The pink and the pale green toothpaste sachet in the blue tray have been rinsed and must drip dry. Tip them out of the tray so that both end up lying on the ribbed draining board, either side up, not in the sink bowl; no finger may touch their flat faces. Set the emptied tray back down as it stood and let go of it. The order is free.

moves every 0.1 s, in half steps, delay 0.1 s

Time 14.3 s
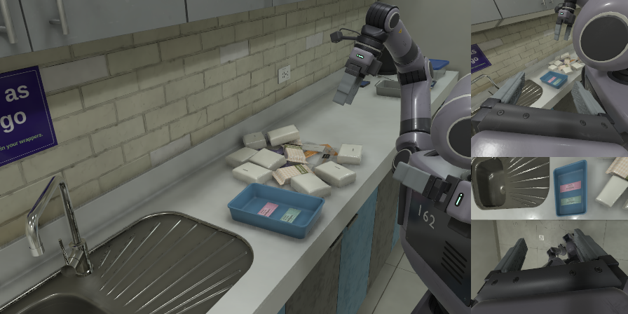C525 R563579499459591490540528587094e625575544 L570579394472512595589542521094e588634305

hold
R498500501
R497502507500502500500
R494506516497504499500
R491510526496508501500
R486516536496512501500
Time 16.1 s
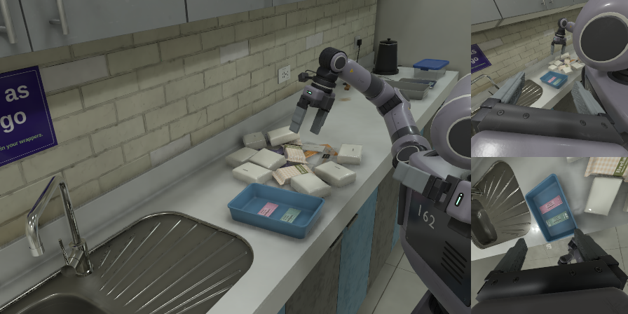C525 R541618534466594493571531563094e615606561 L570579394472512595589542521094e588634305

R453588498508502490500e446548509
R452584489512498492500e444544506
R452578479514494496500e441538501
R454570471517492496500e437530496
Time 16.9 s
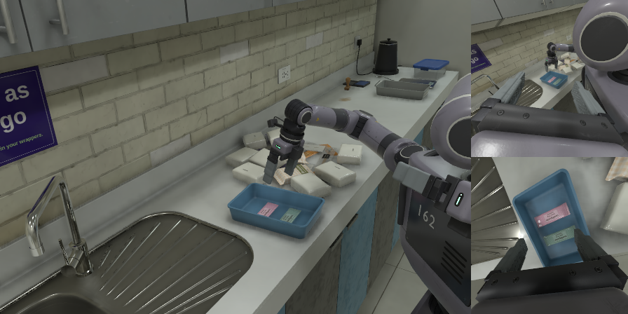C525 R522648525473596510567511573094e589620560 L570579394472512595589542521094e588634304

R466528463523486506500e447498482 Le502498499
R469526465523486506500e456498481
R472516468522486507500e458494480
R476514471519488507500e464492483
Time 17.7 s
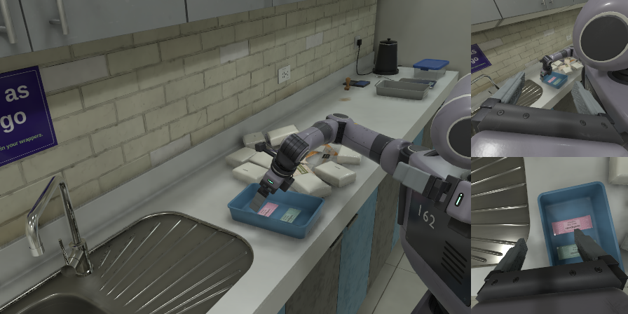C525 R511656512460586532553493585094e573617553 L570579394472512595588542521094e588634304

R492500491508494504500
R496500493
hold
R499500498500500500500
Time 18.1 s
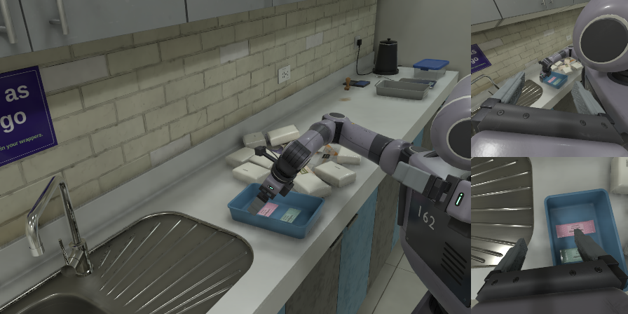C525 R509656510457584535550490586094e571617551 L570579394472512595588542521094e588634304

hold
hold
R501502502500500500460
R501514504500500500460
R500526507500500500460
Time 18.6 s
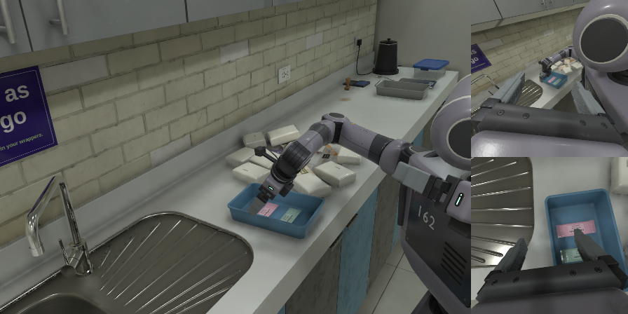C525 R509658511457583535550490586094e571617552 L570579394472512595588542521094e588634304

R501538512
R501544512
R500548507500498500472
R499550503
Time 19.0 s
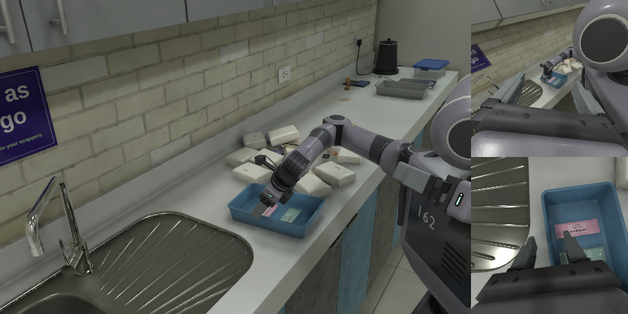C525 R509667513457583535550490586054e573620553 L570579394472512595588542521094e588634304

R498542501
R498534501
R498526501e497500499
R500520500e497498499
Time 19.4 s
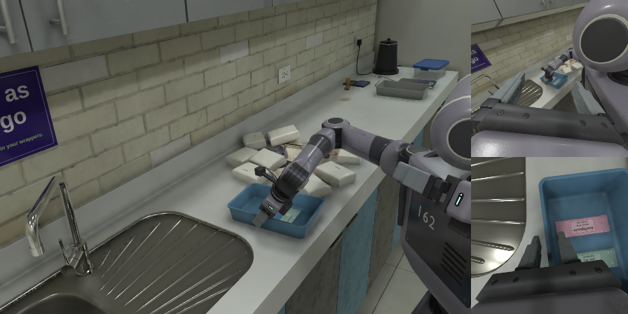C525 R509675513457583535550490586036e573621553 L570579394472512595589542521094e588634304

R499512498
R500504500
hold
R500498500500500500464
hold
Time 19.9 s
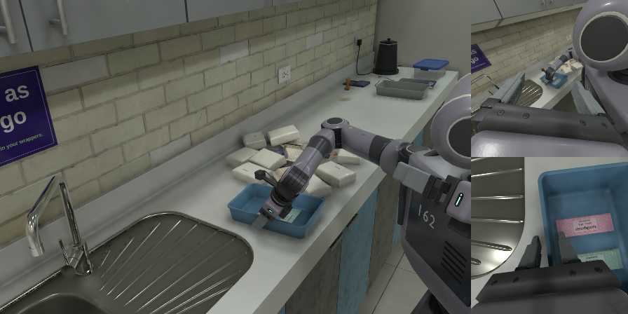C525 R509676513457583535550490586036e572621553 L570579394472512595588542521094e588634304

R500500500
hold
hold
hold
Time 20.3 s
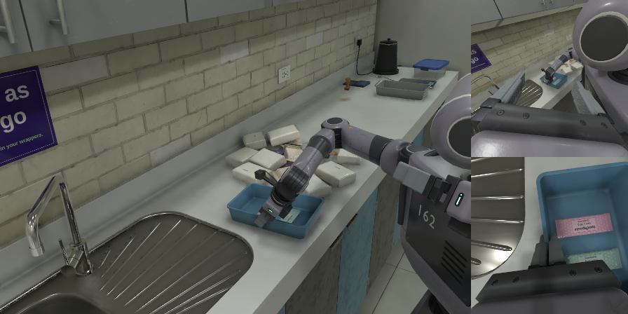C525 R509676513457583535550490586007e572621553 L570579394472512595588542521094e588634304

R500498500
R500490500
R500478500
R500464500
R500458500
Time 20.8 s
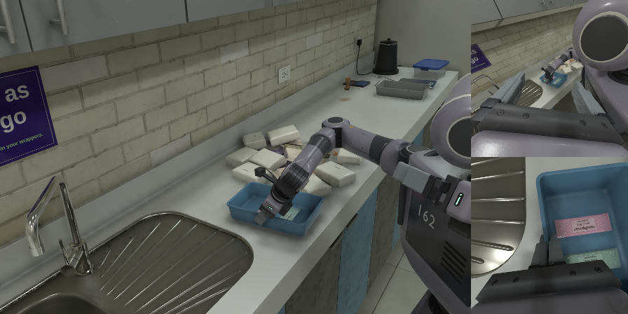C525 R509671513457584534550490586007e573621553 L570579394472512595588542521094e588634304

R500458500
R500464500
R500480500
R500494500
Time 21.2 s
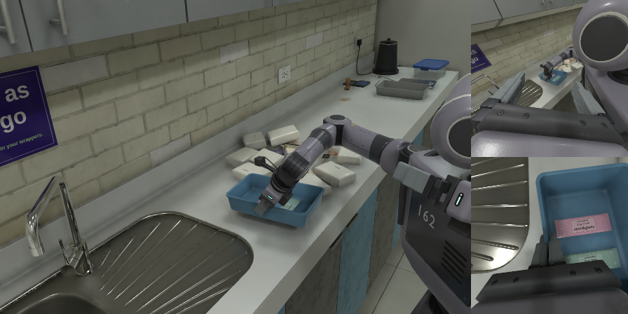C525 R509665513457584534550490586007e573619553 L570579394472512595588542521094e588634304

hold
hold
R496486493495500503500
R489470483490498507500
R477458470482494509500
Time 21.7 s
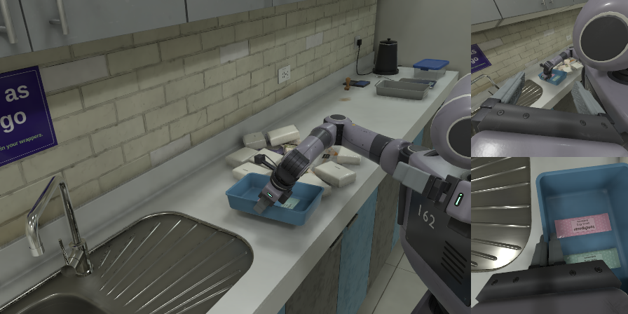C525 R508662511455584531549495587007e574619553 L570579394472512595588542521094e588634304

R467452457476492511500
R452448443471492514500
R438448429470492516500
R429454422471490514500e462484475
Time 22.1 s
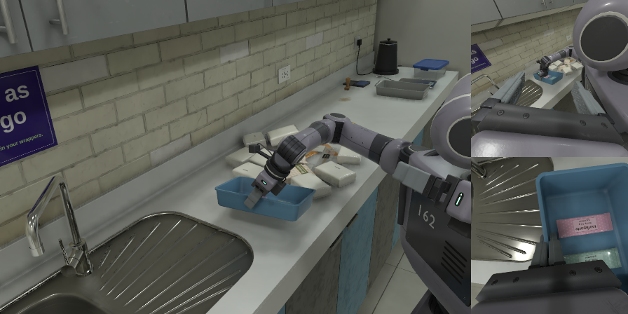C525 R498651500445583510544518588007e570617551 L570579394472512595588542521094e588634304

R428458421471490514500e457486468
R426462422471490514500e460490469
R423466421472490512500
R422468422472488512500
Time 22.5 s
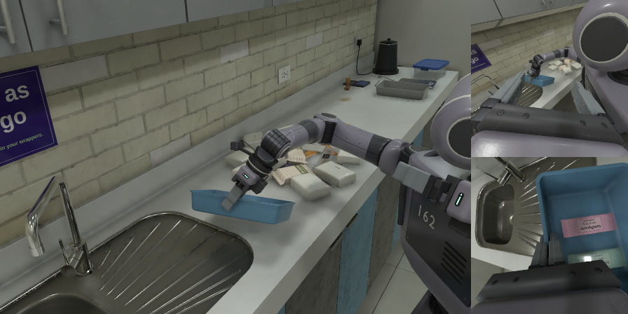C525 R481643483437577488535541584007e560614543 L570579394472512595588542521094e588634304

R420468424472488512500
R419470426471488510500
R418472427469488511500
R420476431467488512500
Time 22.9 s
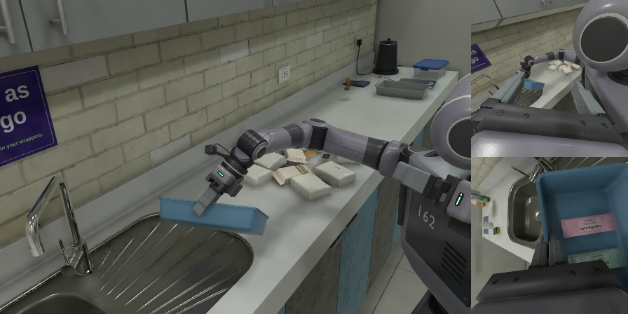C525 R464637467433567466523561575007e551616533 L570579394472512595588542521094e588634304

R422478437466488511500
R428488447465488509500
R435500457464488507500
R445512472464490507500
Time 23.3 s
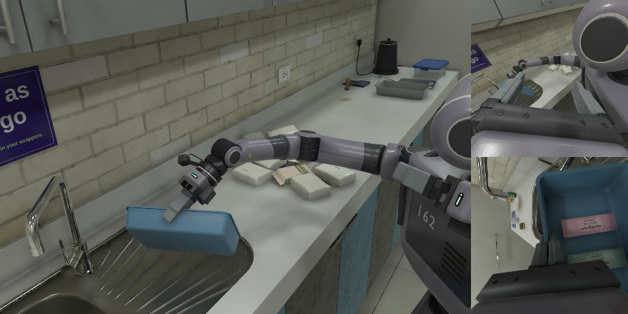C525 R448634455433550445513580558007e544622522 L570579394472512595588542521094e588634304

R454518485464490507500
R466520499464490507500
R476516511465492504500
R487506523466494503500
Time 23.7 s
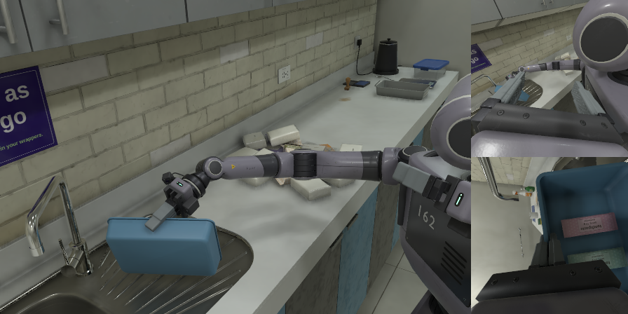C525 R440638454436530429505593535007e542633516 L570579394472512595588542521094e588634304

R496498529469494504500
R500494529476496504500
R502494521485500503500
R501494516489500502500
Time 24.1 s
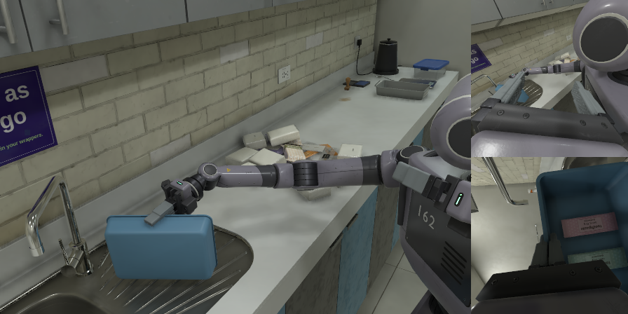C525 R440637460437515424502598517007e543640517 L570579394472512595588542521094e588634304

R501494516488500501500
R501498516488500501500
R501496516487500502500
R504496517487500502500
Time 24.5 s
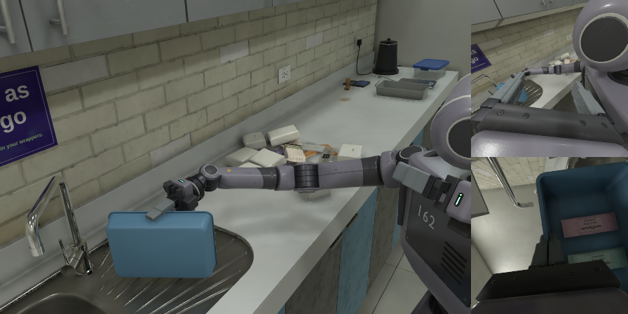C525 R440636463437508423501600510007e544642517 L570579394472512595588542521094e588634304

R503496515487500502500
R502496511482500502500
R500494500473500503500
R498498487469500504500
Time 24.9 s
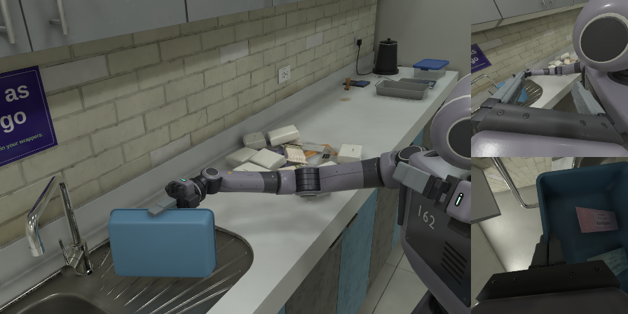C525 R440635465437494423499600493007e546647516 L570579394472512595588542521094e588634304

R498500475471500503500
R499500484475500502500
R499500498481500501500
R501502504488500501500
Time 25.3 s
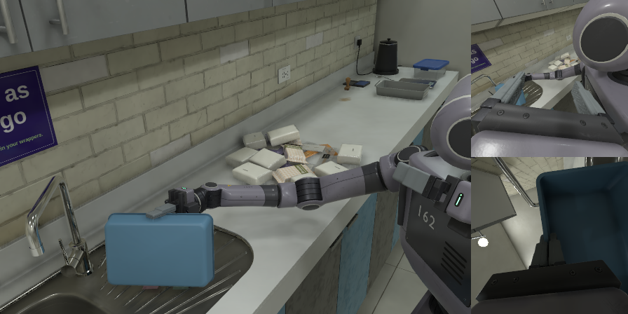C525 R440636462437480425498597476007e546652510 L570579394472512595588542521094e588634304

hold
hold
hold
R501496490507500500500
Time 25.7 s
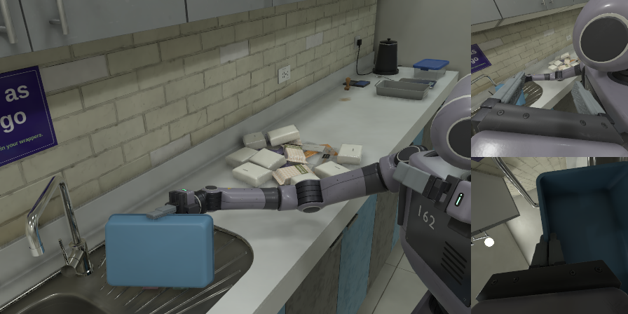C525 R440636462437480425498597476007e546653510 L570579394472512595588542521094e588634304

R501494480513502498500
R504488473522504497500
R507488471527504497500
R511484473531504496500
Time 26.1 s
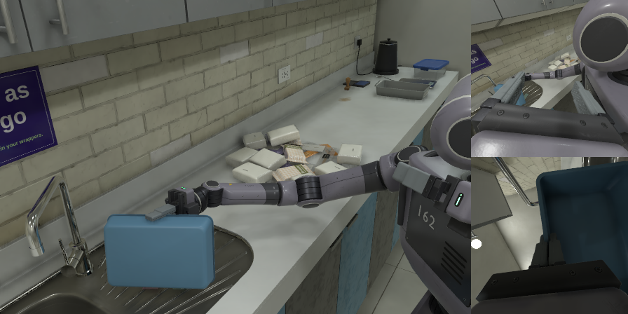C525 R440634457435492424499600491007e545649514 L570579394472512595588542521094e588634304

R517482474535506496500
R524480482537508494500
R531484489536508493500
R536490500536508493500
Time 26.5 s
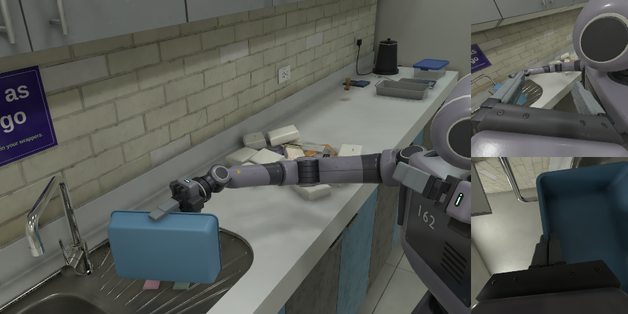C525 R445630453431515429503598517007e546634524 L570579394472512595588542521094e588634304

R540494509535508491500
R547498519535508491500e521424539 Le502500499
R551502529535510491500
R555506535535510491500
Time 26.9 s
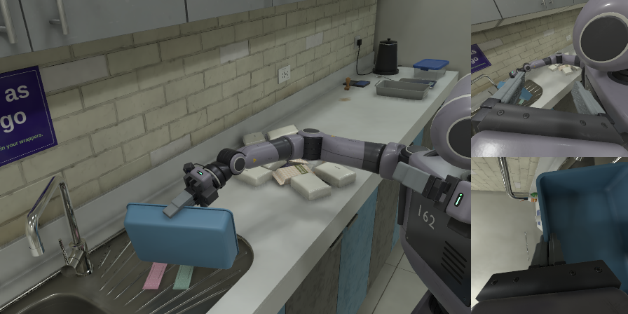C525 R455629457429536440510590542007e550618533 L570579394472512595589542521094e588634304

R557512542534510489500
R559516549534510489500
R563520554534510489500
R565520558534508489500
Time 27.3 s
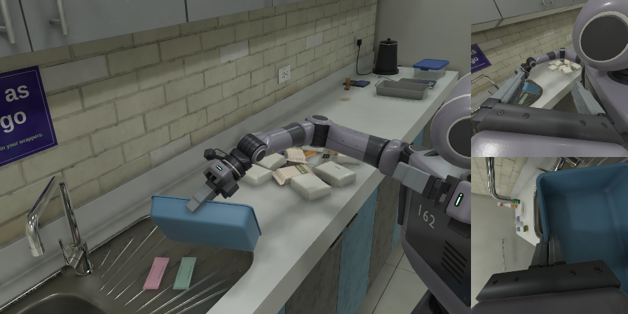C525 R470633468428557459522573564007e557613540 L570579394472512595588542521094e588634304

R566524562534508487500
R566528566534510487500
R567530568534510487500e534494525
R567532571533508485500e537494526
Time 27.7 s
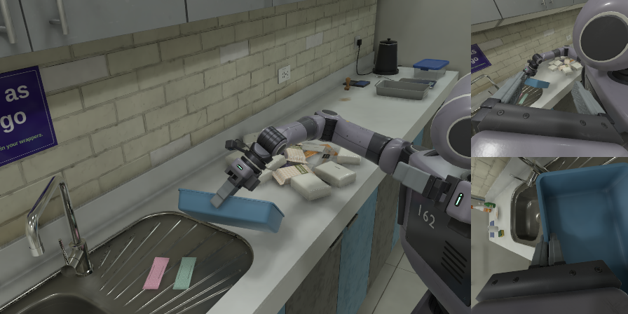C525 R482638481431569478531556577007e565612547 L570579394472512595588542521094e588634304

R568536573534508482500
R565540572534508482500
R559544571535508484500
R554552567534508482500
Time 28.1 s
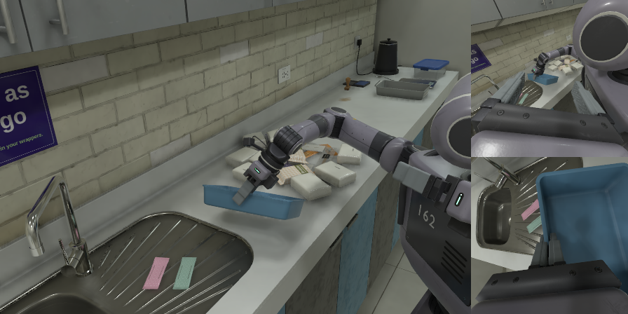C525 R496647496439579500541531586007e573613552 L570579394472512595588542521094e588634304

R552560564533508481500
R546568558533506481500
R539574551534506482500
R529578543531506482500
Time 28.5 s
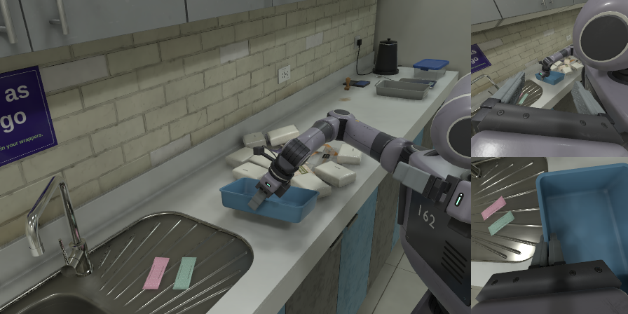C525 R507663510452584526549501587007e575616554 L570579394472512595588542521094e588634304

R520574530526504485500
R511556517515502490500
R505538504e491498494
R502524499e496498498
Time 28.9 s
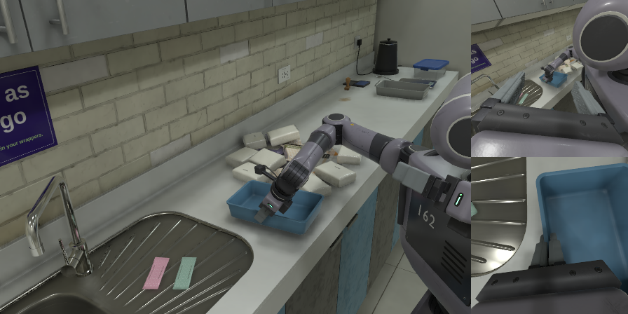C525 R509674513457584534550490586007e573618553 L570579394472512595588542521094e588634304

R500516500
R500510500
hold
hold
